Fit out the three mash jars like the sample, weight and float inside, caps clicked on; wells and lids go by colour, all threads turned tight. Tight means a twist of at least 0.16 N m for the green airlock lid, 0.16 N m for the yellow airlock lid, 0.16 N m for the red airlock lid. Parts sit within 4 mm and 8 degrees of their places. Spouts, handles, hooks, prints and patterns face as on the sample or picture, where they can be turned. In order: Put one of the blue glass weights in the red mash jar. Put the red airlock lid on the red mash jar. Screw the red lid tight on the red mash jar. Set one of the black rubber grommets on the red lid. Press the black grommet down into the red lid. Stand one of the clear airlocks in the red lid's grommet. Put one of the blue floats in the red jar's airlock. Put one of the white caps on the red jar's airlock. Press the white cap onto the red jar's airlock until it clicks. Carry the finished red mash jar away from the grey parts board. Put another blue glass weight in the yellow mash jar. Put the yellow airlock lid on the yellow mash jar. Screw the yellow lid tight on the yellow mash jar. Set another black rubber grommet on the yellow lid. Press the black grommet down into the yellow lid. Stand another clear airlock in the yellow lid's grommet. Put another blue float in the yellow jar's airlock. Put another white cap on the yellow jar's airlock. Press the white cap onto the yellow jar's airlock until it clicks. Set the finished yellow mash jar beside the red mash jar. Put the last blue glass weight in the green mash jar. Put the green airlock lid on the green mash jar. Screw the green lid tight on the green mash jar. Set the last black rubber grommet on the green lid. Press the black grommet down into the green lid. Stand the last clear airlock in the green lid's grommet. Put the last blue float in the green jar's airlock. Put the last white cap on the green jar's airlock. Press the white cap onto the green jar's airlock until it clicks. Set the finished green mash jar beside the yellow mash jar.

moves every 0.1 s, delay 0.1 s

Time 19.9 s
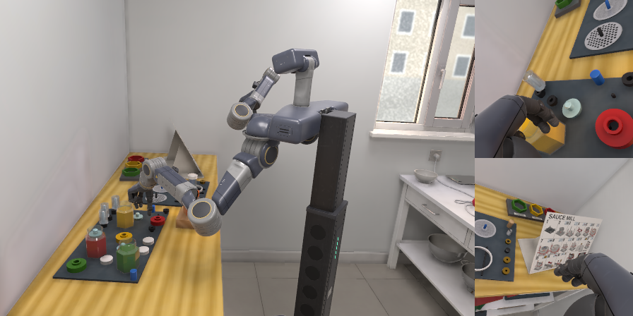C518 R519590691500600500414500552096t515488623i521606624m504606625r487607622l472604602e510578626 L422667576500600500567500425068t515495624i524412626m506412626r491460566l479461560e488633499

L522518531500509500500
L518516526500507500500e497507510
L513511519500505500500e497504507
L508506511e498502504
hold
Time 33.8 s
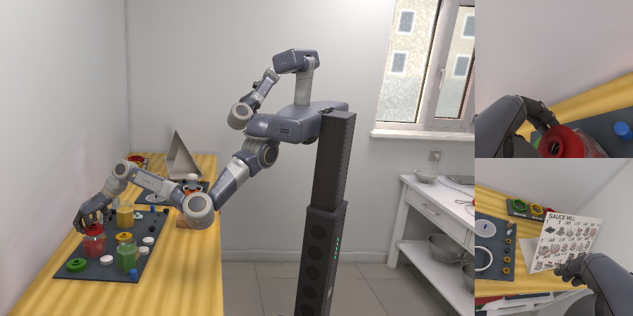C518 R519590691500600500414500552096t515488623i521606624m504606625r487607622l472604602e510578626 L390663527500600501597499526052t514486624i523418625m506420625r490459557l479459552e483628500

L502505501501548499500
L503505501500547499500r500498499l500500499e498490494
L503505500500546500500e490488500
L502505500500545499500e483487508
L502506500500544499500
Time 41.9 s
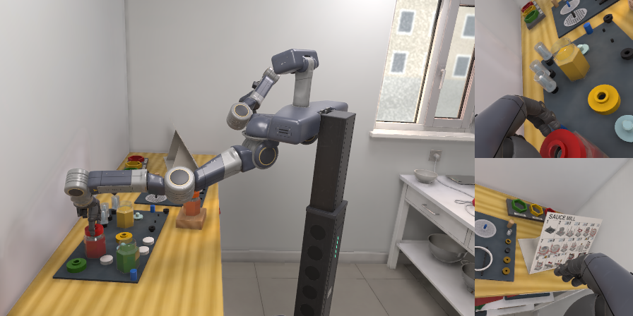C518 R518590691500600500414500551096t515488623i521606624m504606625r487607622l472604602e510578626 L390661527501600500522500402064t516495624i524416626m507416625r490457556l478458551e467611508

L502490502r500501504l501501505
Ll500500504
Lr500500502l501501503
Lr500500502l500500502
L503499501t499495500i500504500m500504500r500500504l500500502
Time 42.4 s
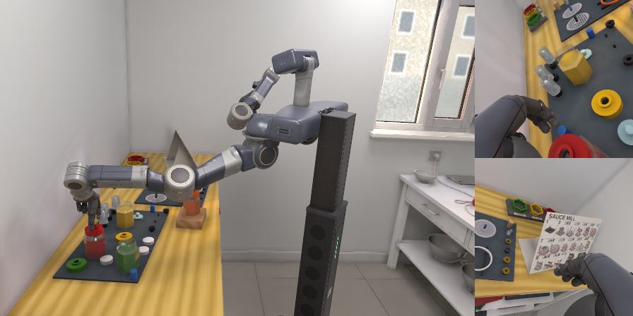C518 R519590691500600500414500552096t515488623i521606624m504606625r487607622l472604602e510578626 L390657527501600500522500402068t516495624i524413626m507412625r490459562l479461557e467609507

L508499506500496500500t499487500i500512500m500512500
L514499513499491500500t500487500m500512500
L520501519499486500500t500489500i500510500m500511500e526525478
L524504524500484501500t500495499i499503499m500503499e529526479
L525508526501483501500t500501500i500503500m500502500
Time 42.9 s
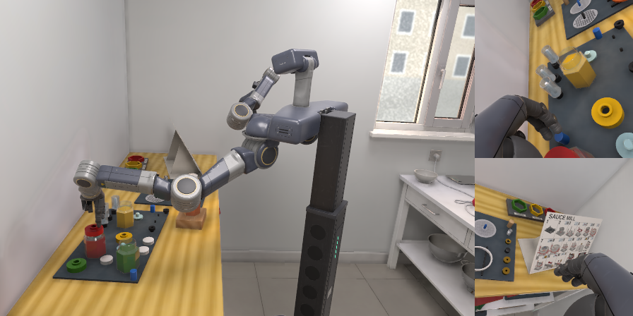C518 R519590691500600500414500552096t515488623i521606624m504606625r487607622l472604602e510578626 L394657532501600499534499406042t515481624i524425626m507425625r490459566l478461559e475617501

L524510526501482500500t500498500i500503500m500502500
L524512526500482500500t501487498i499508499m499508499r500500498l501500498
L524513525500483500500t500498500i500502500m500501500r500501500l501500500
L524513525500483500500i500498501
L524512525500483501500i500496501r500500501l500500501e518518501
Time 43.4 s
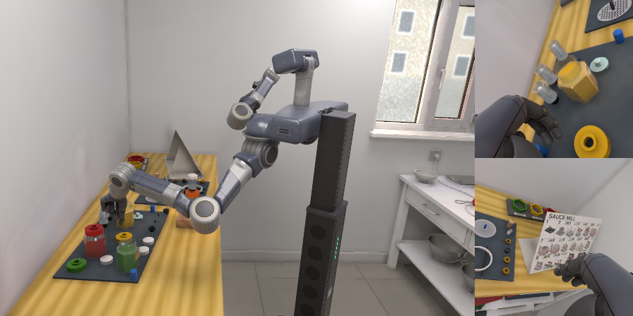C518 R519590691500600500414500552096t515488623i521606624m504606625r487607622l472604602e510578626 L407664546501600499562499422027t516473623i523432625m506431624r490460565l479461558e489631496

L524512525500482501500i500498500e517517503
L524513525501482500500e515518507
L523513525501483500500
L523513525500483500500
L523512524499482500500
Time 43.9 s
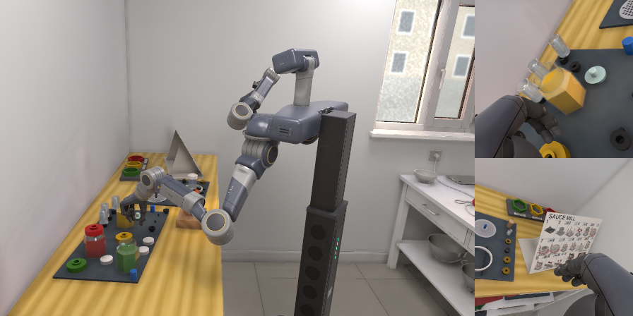C518 R519590691500600500414500552096t515488623i521606624m504606625r487607622l472604602e510578626 L419671559500600500584500446035t515478624i524428625m506428625r490460566l479461559e499641498

L523512524500483500500
L519509520500486501500
L514506514500490501500
L508503507500495500500
hold
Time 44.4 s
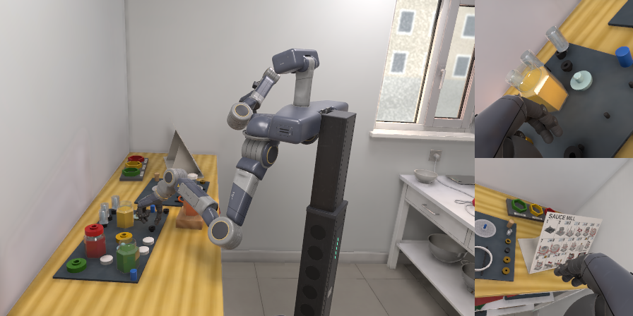C518 R519590691500600500414500552096t515488623i521606624m504606625r487607622l472604602e510578626 L429677571499600500596501471035t515478624i524428625m506428625r490460566l479461559e504651508

hold
hold
hold
L501506500
L500513500e503502501
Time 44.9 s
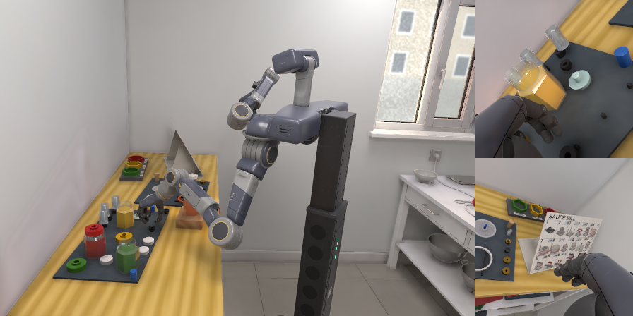C518 R519590691500600500414500552096t515488623i521606624m504606625r487607622l472604602e510578626 L429677571500600500596500472035t515478624i524428625m507428625r490460566l479461559e504652508

L500515500e504502501
L501513500e504503502
L502508500e503502502
hold
L501499500
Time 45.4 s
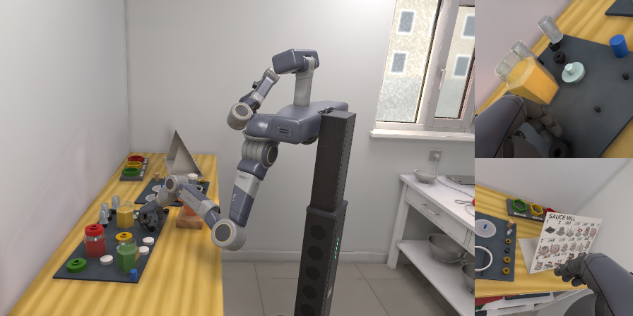C518 R519590691500600500414500552096t515488623i521606624m504606625r487607622l472604602e510578626 L429684571500600500596500472035t515478624i524428625m507428625r490460566l479461559e507653509

hold
Lt500496500i500504500m500504500
Li500505500
Lt500496500i500505500m500505500
Lt500496500i500505500m500504500
Li500505500m500504500
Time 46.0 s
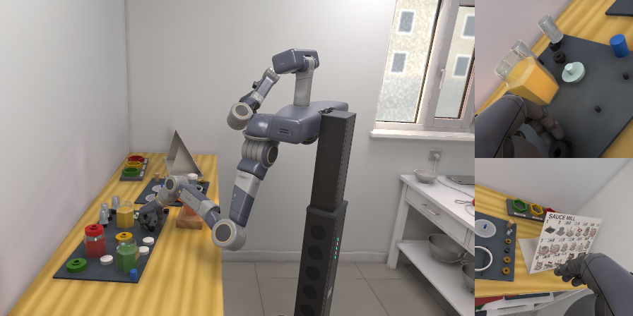C518 R519590691500600500414500552096t515488623i521606624m504606625r487607622l472604602e510578626 L429684571500600500596500472027t515474624i524433625m506433625r490460566l479461559e507653509

Lt500497500i500505500m500505500
Lt500501500i500506500m500505500
Lt500497499i500502499m500501499
Lt501489497i499504498m500502498r500500498l500500498
Lt502481495i499506497m499505497r500500497
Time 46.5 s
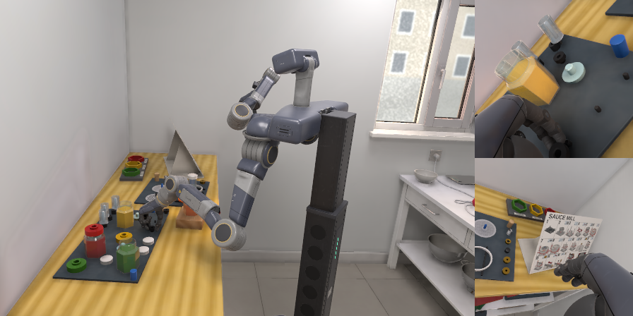C518 R519590691500600500414500552096t515488623i521606624m504606625r487607622l472604602e510578626 L429684571500600500596500472021t515474624i524439626m507438625r490460566l479461559e507653509

L501498500500499500500t502482495i499508498m499507498r500500497l501500497
L498491496500498500500i499509497m499508497r500500497
L493483491500497500500i498510497m500508497r500500497l501499497
L483478481500493500500t502485496i498510497m500508497r500500497
L474475471500490500500r500500497l500500498
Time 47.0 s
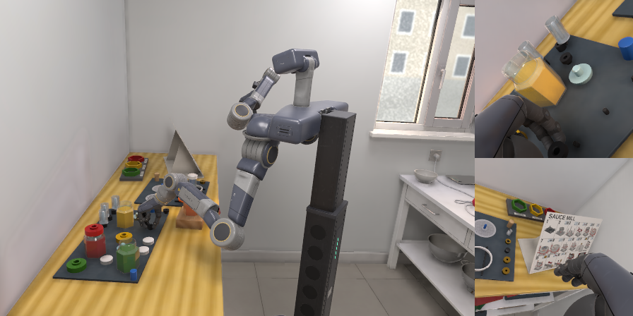C518 R519590691500600500414500552096t515488623i521606624m504606625r487607622l472604602e510578626 L427680569500600500597500475015t515468623i524439625m506439624r490460561l479461555e505652508

L470473466500488500500m500506498r500499497l500500498e478482490
L469472465500487500500e477479490
L469472465500487501500e478479492
L469472465499487501500r499499499l500499499e479479493
L469472465499487500500e478478495
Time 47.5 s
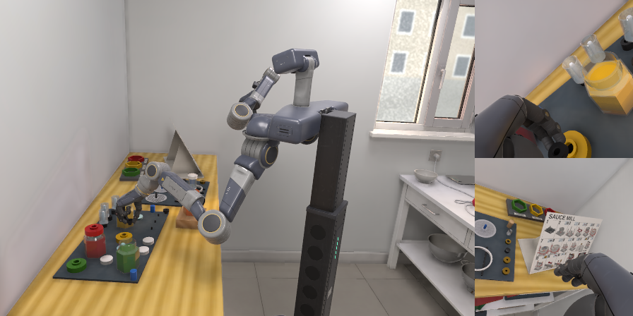C518 R519590691500600500414500552096t515488623i521606624m504606625r487607622l472604602e510578626 L411666551500600500600500496014t515468624i524440625m506439624r490459558l479460553e494643503

L469473465500488500500e479477496
L469478465500488501500r500499499l500499499e481479497
L471484467500489501500e483481499
L477491473500491500500
L485497482499494500500
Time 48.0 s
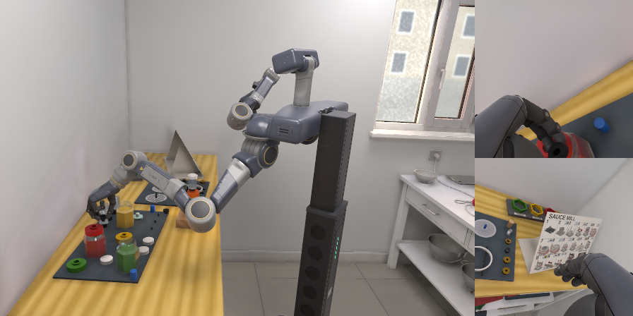C518 R519590691500600500414500552096t515488623i521606624m504606625r487607622l472604602e510578626 L394654532500600500598500519014t515468624i524440625m506439624r490458556l478458551e484631501

L493500491499497501500
hold
hold
hold
L504504500
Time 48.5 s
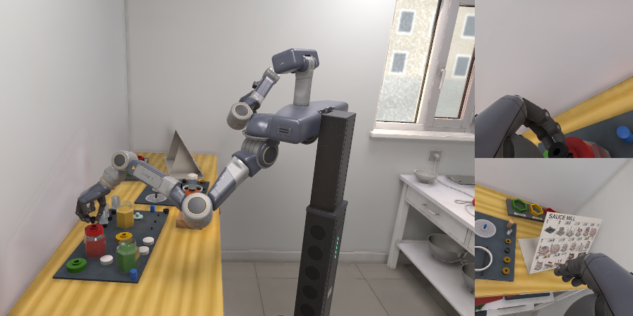C518 R519590691500600500414500552096t515488623i521606624m504606625r487607622l472604602e510578626 L389654527500600500597500525014t515468624i524440625m506439624r490458556l478458551e482629501

L505509500500500501500
L504512500
L502511500
L502507500
hold
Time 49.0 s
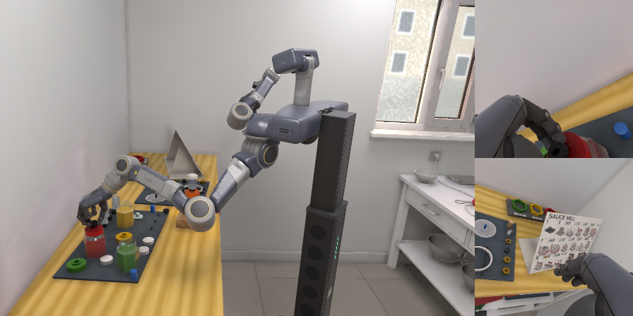C518 R519590691500600500414500552096t515488623i521606624m504606625r487607622l472604602e510578626 L390658527499600500597501525013t515468624i524440625m506439624r490458556l478458551e484632502

hold
L501504500t501489497i499506498m500505498
L501502500t500496499i500502499m500502499
L502500500t500501500i500499500m500499500
L502499500t500502500i500498500m500498500
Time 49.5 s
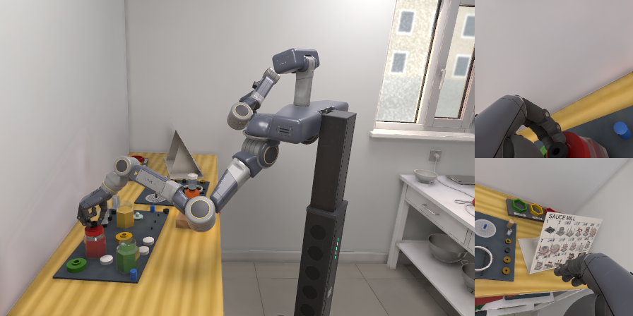C518 R519590691500600500414500552096t515488623i521606624m504606625r487607622l472604602e510578626 L390658527499600500597501525014t515468624i524440625m506440624r490458556l478458551e484632502

L502498500t500503500i500497500m500497500
L502497500t500503500i500496500m500496500
L502492501t500507500i500491500m500491501r500500503l501502502
L502488501m500493501r500501504l501502505
L501487501r500502507l501502505
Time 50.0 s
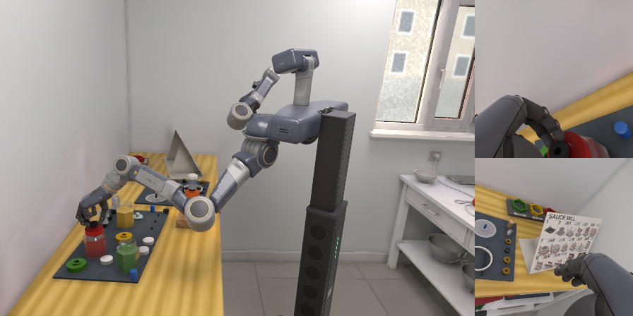C518 R518590691500600500414500551096t515488623i521606624m504606625r487607622l472604602e510578626 L390657527499600500597501525026t515474624i524433625m506433625r490458557l478459552e484632502

L501488500i500499500l500501502
Lr500499503l500500502
Lr500500502l500500502
Lr500500502
Ll500500502
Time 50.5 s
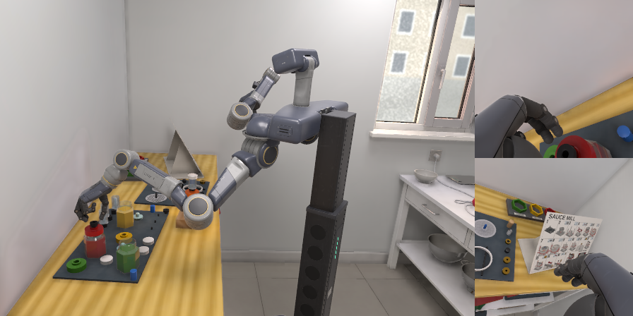C518 R519590691500600500414500552096t515488623i521606624m504606625r487607622l472604602e510578626 L390653527499600500597501525034t515478624i524429625m506429625r490459564l479461557e483630501

L503499501
L509499502e503500496
L515499503
L515499503
L511500503
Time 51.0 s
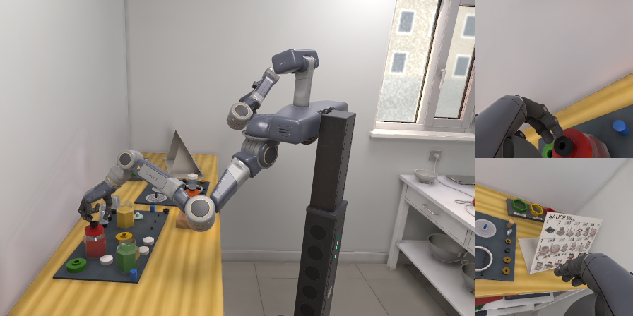C518 R519590691500600500414500552096t515488623i521606624m504606625r487607622l472604602e510578626 L394653528499600500597501525034t515478624i524429625m506429625r490459566l478461559e484631500

L506502502
L502506501
L501508500
L501507500
L502510500
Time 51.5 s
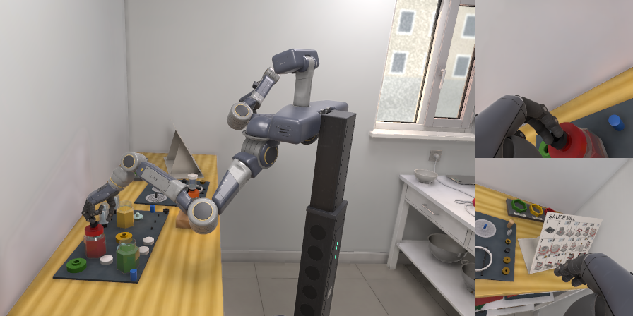C518 R519590691500600500414500552096t515488623i521606624m504606625r487607622l472604602e510578626 L395655528499600500597501525034t515478624i524429625m506429625r490459566l478461559e486633500

L502512500
L502514501501500498500
L502516501i499499501m500498501
hold
L503514500m500497502
